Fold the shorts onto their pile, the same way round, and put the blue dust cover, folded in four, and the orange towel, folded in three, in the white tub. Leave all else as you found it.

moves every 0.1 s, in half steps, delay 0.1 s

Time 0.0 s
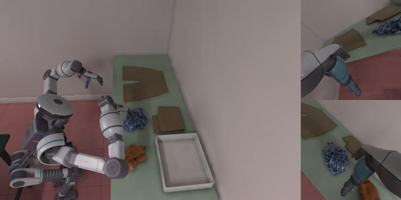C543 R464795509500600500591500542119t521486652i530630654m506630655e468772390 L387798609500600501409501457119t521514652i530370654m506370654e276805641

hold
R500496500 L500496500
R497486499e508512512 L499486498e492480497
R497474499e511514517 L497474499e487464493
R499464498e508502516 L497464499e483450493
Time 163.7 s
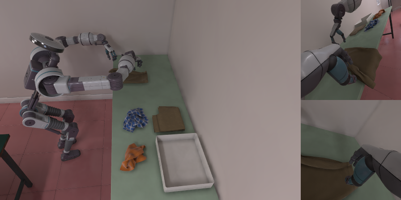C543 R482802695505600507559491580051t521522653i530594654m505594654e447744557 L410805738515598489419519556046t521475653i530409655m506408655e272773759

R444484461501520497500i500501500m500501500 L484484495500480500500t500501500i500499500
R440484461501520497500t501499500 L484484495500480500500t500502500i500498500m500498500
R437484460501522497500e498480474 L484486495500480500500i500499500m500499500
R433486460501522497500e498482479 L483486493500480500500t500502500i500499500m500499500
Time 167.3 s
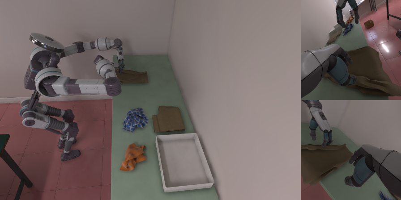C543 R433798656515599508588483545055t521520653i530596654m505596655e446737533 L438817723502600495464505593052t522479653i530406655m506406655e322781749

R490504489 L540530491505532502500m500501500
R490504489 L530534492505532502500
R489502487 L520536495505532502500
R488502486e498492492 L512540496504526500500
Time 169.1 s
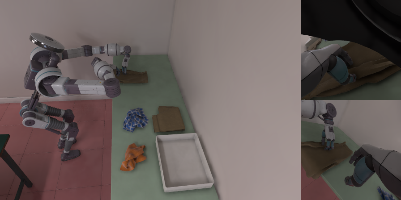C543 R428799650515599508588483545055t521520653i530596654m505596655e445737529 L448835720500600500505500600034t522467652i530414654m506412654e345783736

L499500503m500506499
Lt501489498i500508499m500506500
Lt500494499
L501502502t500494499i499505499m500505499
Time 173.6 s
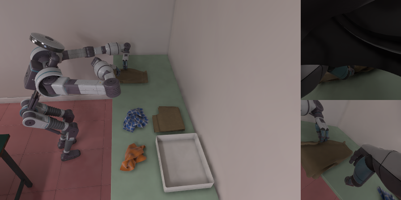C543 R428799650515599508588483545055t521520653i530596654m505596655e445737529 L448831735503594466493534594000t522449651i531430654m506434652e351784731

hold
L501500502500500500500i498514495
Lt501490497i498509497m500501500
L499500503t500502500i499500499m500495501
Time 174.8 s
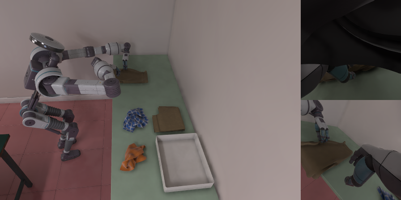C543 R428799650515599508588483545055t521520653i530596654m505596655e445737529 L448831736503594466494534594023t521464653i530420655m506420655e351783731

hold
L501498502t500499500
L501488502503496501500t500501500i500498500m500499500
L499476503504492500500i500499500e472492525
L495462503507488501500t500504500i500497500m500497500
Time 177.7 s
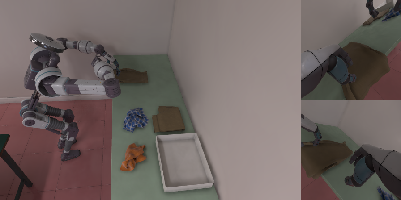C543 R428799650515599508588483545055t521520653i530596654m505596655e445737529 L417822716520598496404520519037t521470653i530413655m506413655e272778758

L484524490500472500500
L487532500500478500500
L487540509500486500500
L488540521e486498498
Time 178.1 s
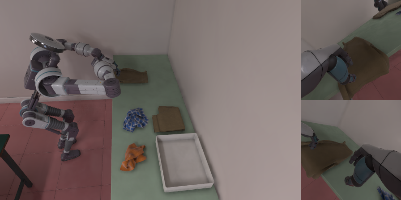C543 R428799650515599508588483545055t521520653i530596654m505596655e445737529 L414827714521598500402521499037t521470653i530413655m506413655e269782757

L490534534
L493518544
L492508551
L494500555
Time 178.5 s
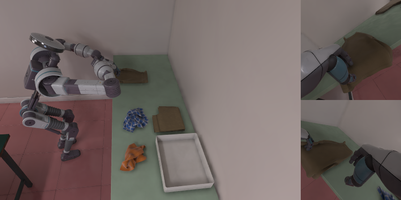C543 R428799650515599508588483545055t521520653i530596654m505596655e445737529 L412834721521598501402521496037t521470653i530413655m506413655e265781757

L493500557
L492500560
L493498562
L493500562
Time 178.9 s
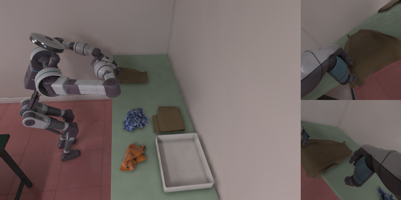C543 R428799650515599508588483545055t521520653i530596654m505596655e445737529 L410834733521598500402521497037t521470653i530413655m506413655e261777757

L493500557t500501500i500499500m500499500
L493498548
L491492536
L485474523t500502500i500498500m500498500
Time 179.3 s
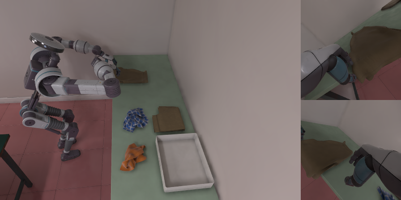C543 R428799650515599508588483545055t521520653i530596654m505596655e445737529 L408834745521598500402521497038t521471653i530413655m506413655e258775757

L476456514502498499500i500499500m500499500
L469450505501498497500t500503500i500497500m500497500
L465454497501500493500t500501500i500499500m500499500
L466458490501500488500t500504500i500497500m500497500
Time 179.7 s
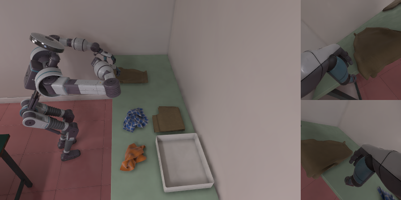C543 R428799650515599508588483545055t521520653i530596654m505596655e445737529 L404826749522598501402522496042t521473653i530411655m505411655e253770757

L466464486499500485500t500501500i500499500m500499500
L463466480499500485500t500504500i500496500m500496500
L463468476499500485500t500501500i500499500m500499500
L465472471501500484500t500504500i500497500m500496500
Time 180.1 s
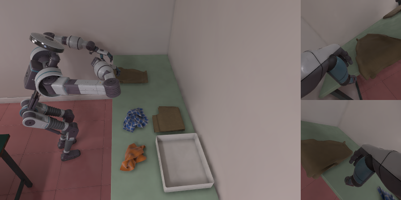C543 R428799650515599508588483545055t521520653i530596654m505596655e445737529 L396818746531595501405532496047t521475653i530408655m505408655e241763755

L469478469500502487500t500501500i500499500m500499500
L475484472500502491500t501503500i500497500m500497500
L483490479499500494500
L492494488t500502500
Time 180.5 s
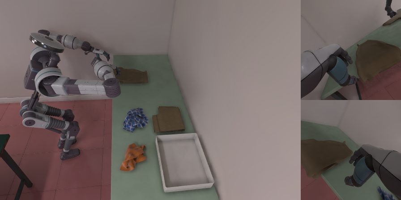C543 R428799650515599508588483545055t521520653i530596654m505596655e445737529 L390812740541591502409541497052t521478653i530405655m505405655e232755752

hold
hold
hold
B498502500
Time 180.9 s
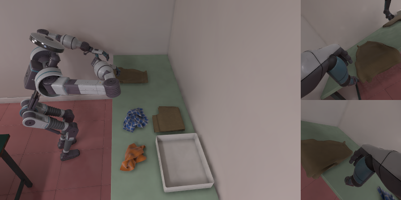C543 R428799650515599508588483545055t521520653i530596654m505596655e445737529 L389811738542591502409542497056t521480653i530404655m505404655e230754751

B493509500
B487517500
L493500504 B482524500
B479528500
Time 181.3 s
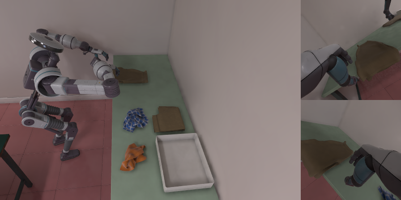C543 R425799651515599508588483545055t521520653i530596654m505596655e441737531 L386811740542591502409542497056t521480653i530404655m505404655e227754753

B479528500
B482524500
B487516500
hold
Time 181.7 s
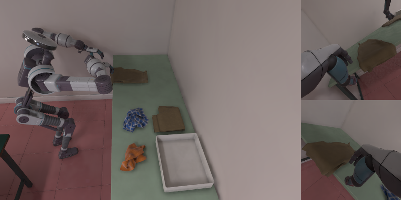C543 R410799658516598508587483545055t521520653i530596654m505596655e428737538 L371811747542591501409542496056t521480653i530404655m505404655e213754759

hold
hold
hold
hold
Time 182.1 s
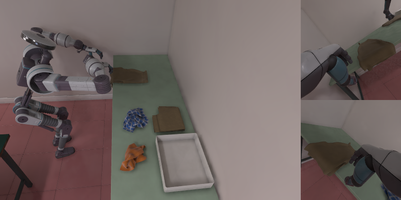C543 R409799658515599508588483545055t521520653i530596654m505596655e426737538 L370811747542591502409542497056t521480653i530404655m505404655e211754760

hold
hold
hold
hold
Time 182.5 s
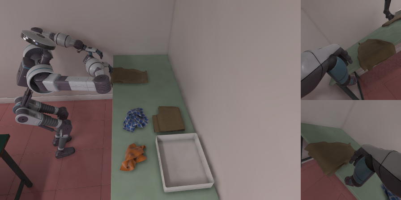C543 R409799659515599508588483545055t521520653i530596654m505596655e426737538 L370811747542591502409542497056t521480653i530404655m505404655e211754760

hold
R496506504503500496500t500499500i500501500m500502500 L503504496500500496500t500501500
R491514509506502490500t500498500i500502500 L506508490498500492500i500499500m500499500
R486524516512504483500t500496500i500504500m500503500 L510514484498502487500t500504500i500497500m500497500
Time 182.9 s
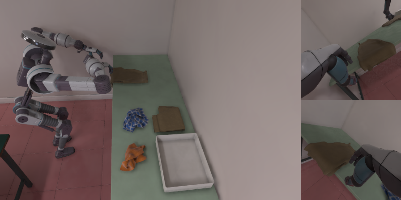C543 R409799659516598508587482545056t521520653i530596654m505596655e426737538 L370812747543590502410543497056t521480653i530404655m505404655e211754760

R483530520514504479500t500499500i500501500m500501500 L512518480496502484500t500501500i500499500m500499500
R481530521514502479500t500496500i500504500m500504500 L514518479495502482500t500504500i500496500m500497500
R482528518512502480500t500496500i500504500m500504500e505526547 L512518480496502484500t500505500i500495500m500496500
R484524517512502483500t500499500i500501500m501500500e502524548 L511516481497502486500t500501500i500500499m501500500
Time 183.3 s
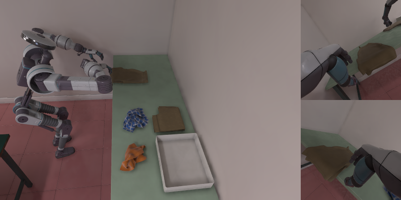C543 R406805663530594517585466541062t521517653i530599654m505599655e428743547 L373815743553585499415553496061t521482653i530402655m505401655e212756760

R484526517512502483500t500498500i500502500m500502500e502528548 L511516481497502486500t500502500i500499500m501498500
R484528517513504482500t500496500i500504500m500504500e501532551 L512518480499502485500t500504500i500496500m500495500e507536501
R485528519513504482500t500499500i499500500m500501500 L515518481498502483500t501500500i500499500m500499500
R484530521514504479500t500497500i500502500m500502500 L516520479497502481500t500502500i500498500m500498500
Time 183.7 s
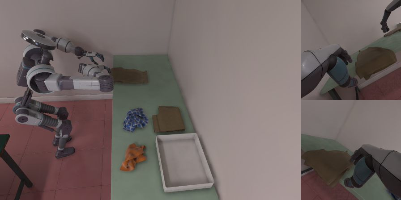C543 R403810667542587524580451535069t521513653i530603655m506603655e428749557 L376818739561579497421561497068t521486653i530398655m506398655e214761761

R480534523515504477500t500495500i500505500m500505500 L518524473495502478500t500505500i500495500m500496500
R481532521513502478500t500497500i500503500m500503500e494538564 L515520477495502482500t500504500i500496500m500497500
R487524513510502484500t500495500i500505500m500505500e496524545 L511512486498502487500t500505500i500495500m500495500
R491514509506502490500t500495500i500504500m500505500e493516535 L508506489499502489500t500505500i500495500m500495500
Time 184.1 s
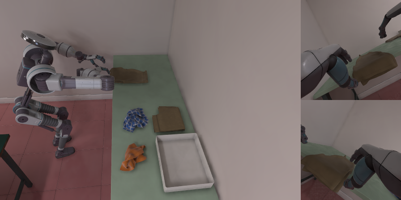C543 R400816672556576532572436527077t521509653i530607655m506607655e428758570 L380822734571570494430571496076t521490653i530394655m506394655e214775759

R490512512507500492500m500504500e494544514 L508506489500500491500e499538489
R486514516507498492500e490604485 L508508489498500492500e502536490
R490516512507500492500e479648459 L508508489498502492500
R498520505507504487500t500498500i500502500m500502500e470648459 L509512487497502490500t500503500i500498500m500497500
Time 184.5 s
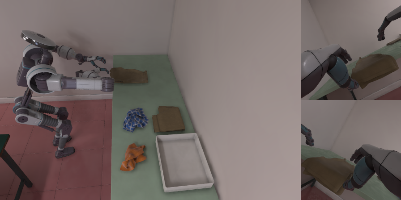C543 R397818675561571536567430524086t521505653i530611655m506611655e426770573 L381823732576564493435576496086t521495653i530389655m506389655e214783757

R494528510512506480500t500497500i500503500m500503500e465620488 L515516481496502484500i500497500e497594463
R484536521519504475500t501499500i500502500m500502500e462598513 L518522478496502479500i500498500e502608454
R480538528519504475500t501496500i500504500m500504500e460588518 L517526480496500479500t500504500i500496500m500496500e508592458
R482536522515504477500t500498500i500502500m500502500e462578514 L517522480497500481500t500503500i500498500m500497500e514558475
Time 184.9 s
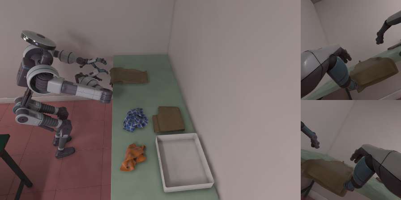C543 R396824678570559539559420515090t521502653i530613655m506614655e419797570 L384826727582556490444582495091t521498653i530386655m506387655e214801750

R486528516512502480500t500496500i500504500m500504500e470558511 L512516480497502486500t500503500i500497500m500497500e516528492
R492518511509500487500m500502500e480536505 L509508487500502491500
R496508506 L504504494500500496500
hold
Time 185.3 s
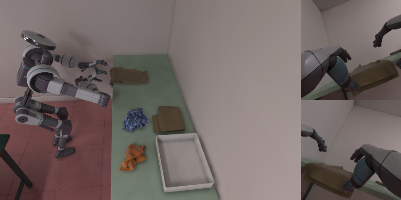C543 R393829682579545542547412506098t521498653i530617655m505617655e412809573 L388829724588546488453588494098t521501653i530383655m506383655e217809746

hold
hold
R502502499t500499500i500501500m500501500 Lt500501500i500499500m500499500
R502506499501500497500 L502504499499500498500
R503510501e492516493 L504508498501500497500
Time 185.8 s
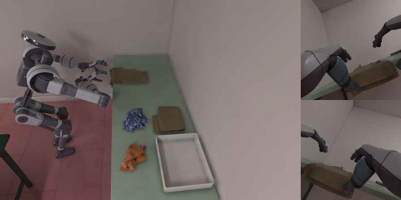C543 R393829682579544543547412506100t521498653i530618655m505618655e412810573 L388829724588546489453588494099t521502653i530382655m506383655e217810746

R503512501501500497500t500499500i500501500m500502500e489520487 L504510500501500497500t501502500i500498500m500498500
R504512500501500497500t500499500e490518489 L504510500501500497500
R504512500501500497500i500501500e493514490 L504510500500500496500
R503512501500500496500e493516490 L504510500
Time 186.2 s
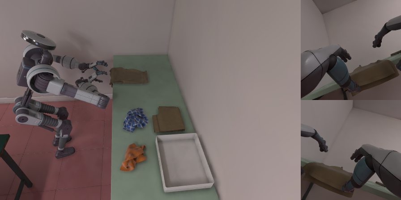C543 R394831682580542543545411505103t521496653i530620655m505620655e411813571 L388831723589544489455589494103t521504653i530380655m506381655e218811746

R504510500e493514490 L504508500501500497500
R504512500501500497500e492514488 L504510498501500497500
R504510500501500497500t500499500m500501500e490514489 L504510498501500497500t500501500i500499500m500498500
R504510500501500497500t500498500i500502500m500503500e491514491 L504510500500500496500t500502500i500498500m500497500
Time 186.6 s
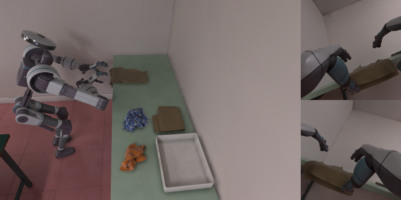C543 R395834682581540543542410505104t521496653i530620655m505620655e409816569 L389833723590542489457590495104t522504653i530380655m506380655e220812746

R504510500500500496500e493514490 L504510500
R504512500500500496500e494512492 L507508501501500497500
R504512500e494510492 L507508501501500497500
R505510502501500497500e493512490 L504510500500500496500
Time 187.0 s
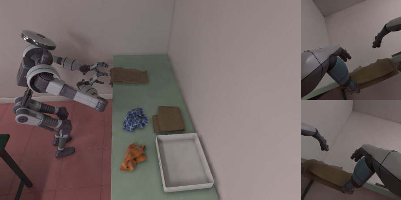C543 R396836682582538543540408505108t521494653i530622655m505622655e407819567 L390835723591539489460591495108t521506653i530378655m506378655e222814745

R507510501501500497500e493512490 L504510500
R506512499500500496500e493510490 L507508501501500497500e512500505
R506510499t500498500i500502500m500502500e493510490 L507508501501500497500t500502500i499498500m500498500e513498507
R507510501501500497500e494510492 L506510499501500497500
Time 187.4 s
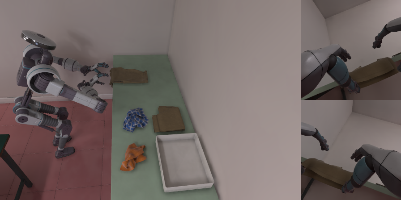C543 R397838682583536543538408505108t521494653i530622655m505623655e405822565 L392837723592537489462592495108t521506653i530378655m506378655e224815746

R507508501503500496500e494510492 L506510499500500496500
R505510502502500495500e493512490 L507508501500500496500
R505512502e491512491 L507508501501500497500
R507510501501500497500e493510490 L506510499501500497500e512498505
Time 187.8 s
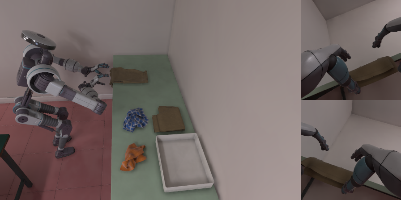C543 R398840682584533543535406504112t521492653i530624655m505624655e404824563 L393839723593534489465594496112t521508653i529376655m506376655e226816745

R507508501500500496500e493510490 L504510500500500496500e515496508
R506510499500500496500t500498500i500501500m500501500e493510490 L506508504t500501500i500499500m500498500e514498506
R507508501e494510492 L507508501501500497500e513500504
R507508501501500497500e494508492 L509508500501500497500t500501500e516500505
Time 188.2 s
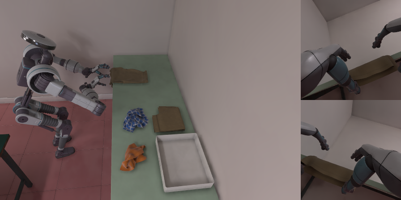C543 R400842682585531543533406504113t521491653i530625655m505625655e402827561 L395841723594532489467594496113t521509653i529375655m506375655e229816746

R507510501e494508492 L509510500501500497500e516500505
R509508500501500497500e494510492 L508508503501500497500e516498505
R507508501500500496500e493510490 L507508501501500497500e513500504
R507508501e492510493 L507506501e515500504
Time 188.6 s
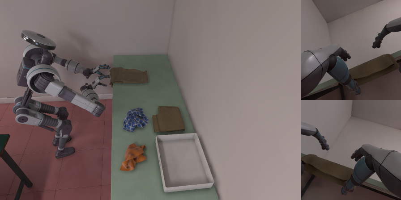C543 R402844683585529543531405503115t521490653i530625655m505625655e401829560 L396842723595530489469595496115t521510653i529375655m506374655e232816748

R510508502501500497500i500501500m500502500e492508493 L507508501501500497500t500501500i500499500m500499500e515500504
R510508502501500497500e494508492 L510508502e515500504
R509508500501498497500e494508492 L510508502499500498500e517500503
R509508500e494506492 L510508502499500498500e515500504
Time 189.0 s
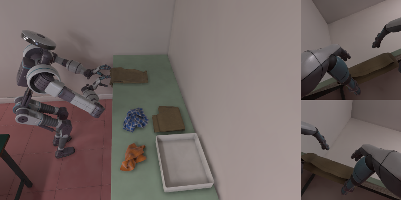C543 R404846683586527543528404503116t521490653i530626654m505627655e399831559 L398844724595528489471596497117t521511653i530373655m506373655e235816748

R510506502501500497500e495506494 L510506502501500497500e517500503
R510506502e494508496 L509506500501500497500e515500504
R510508502501500497500e493508495 L509508500e515500504
R509508500t500499500e495508494 L510506502501500497500i500499500e515500504
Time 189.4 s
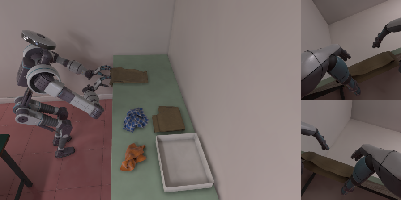C543 R406847683586525543527404503116t521490653i530626655m505627655e397832557 L400845724596526489473596497117t521511653i529374655m506373655e239816749

R509504500499500498500i500501500e497504495 L510506502e515500504
R512502501499500498500 L512504501499500498500e514500502
R512500501 L512502501e514500502
R510502502 L511500504e513500503
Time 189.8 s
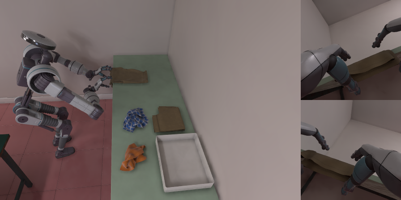C543 R408848683587524543525403503118t521489653i530628654m505627655e397833556 L403846724596525489475597497116t521511653i529374655m506373655e242816750

R510502502501500497500 L511500504e513500503
R513502503 L512502501501500497500e514500502
R512502501 L512502501e514500502
R512500501 L512500501e512500501
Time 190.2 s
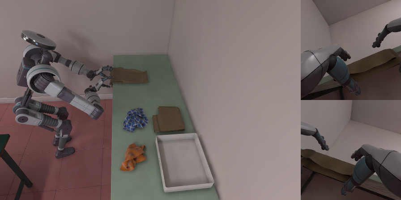C543 R410848684587523543524403503118t521489653i530627654m505627655e397832556 L405847724596524489476597497117t521511653i529374655m506373655e245816750

R510500502 L512502501e510500502
R510500502 L512500501e510500502
R512500501 L512500501e510500502
R512498501 L512498501e510498502
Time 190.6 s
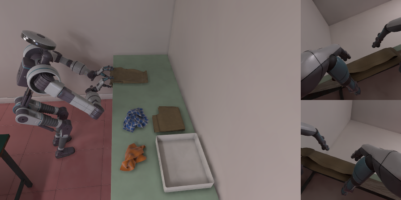C543 R413849684587523543524403503118t521489653i530627654m505627655e398832556 L408847725597523489476597497117t521511653i529374655m506373655e248816750

R512500501 L510500502e510498502
R513500503 L510500502e510500502
R513500503 L511502504e512500501
R510500502 L513500503e512500501
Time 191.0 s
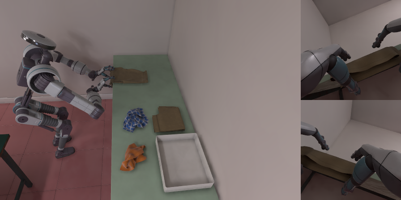C543 R415848684587523543524403503118t521489653i530627654m505627655e399831556 L410847725597523489476597497117t521511653i529374655m506373655e250816751

R512500501 L512498501e512498501
R512500501 L511500499e512500501
R512498501 L512500501e512500501
R510500502 L512502501e512500501
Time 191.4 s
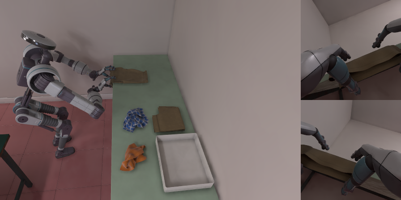C543 R418848685587523543524403503118t521489653i530627654m505627655e399830556 L412846725597523489476597497117t521511653i529374655m506373655e253816751

R513500503 L513500503e512498501
R512500501 L511500504e510498502
R512500501 L510500502e510498502
R512500501 L512500501e510498502
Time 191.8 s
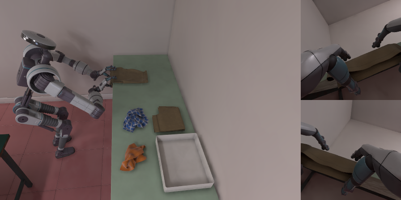C543 R420848685587523543524403503118t521489653i530627654m505627655e400829556 L415847726597523489476597497117t521511653i529374655m506373655e255816751

R512498501 L512498501e513498503
R510500502 L512500501e512498501
R510500502 L512500501e512498501
R512500501 L511500504e513496503
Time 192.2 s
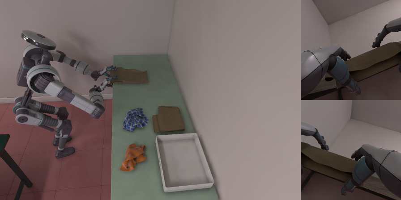C543 R423848685587523543524403503118t521489653i530627654m505627655e400829556 L418847726597523489476597497117t521511653i529374655m506373655e258816751

R512500501 L510500502e510498502
R512498501 L512498501e512498501
R507500501 L509498500e510498502
L504500500
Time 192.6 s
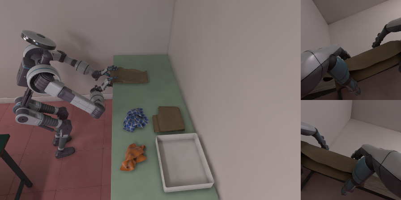C543 R425848686587523543524403503118t521489653i530627654m505627655e401828556 L420846726597523489476597497117t521511653i529374655m506373655e260815752

hold
L500500500
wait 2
R500498500t500502501i500498501m501498500 L500498500t500498501i501500500m500502500
R500494500t500504501i499499500m501500500 L498494501t500496501i500499500m500500499
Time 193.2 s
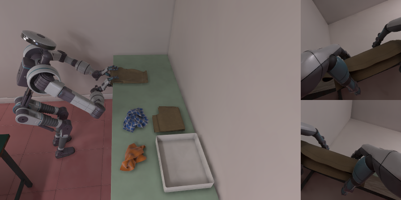C543 R425848686587523543524403503118t521489653i530627654m505627655e401828556 L421846726597523489476597497117t521511653i529374655m506373655e261815752

R500490500t500503501m500499500 L498492501t500498500
R498488501t500503500i500498500m500496500 L497490499t500497500i500501499m500503500
R498488501t501502501m500499500 L497490499t500497500i500503500m500505500
R498490501t500498500i500499500 L496490500i500504499m500505500
